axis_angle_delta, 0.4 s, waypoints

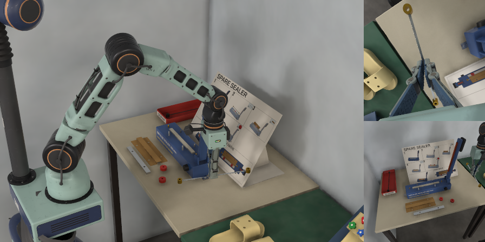R 491 -111 930, 2 -1 -100, 28 96 0, 4. Camera -348 -1347 1979, 44 75 -50, 87 -50 0

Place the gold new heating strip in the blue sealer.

position: -7.1 9.0 -0.1; rotation: 0.02 0.02 -1.00 31.6; gripper: 0.0
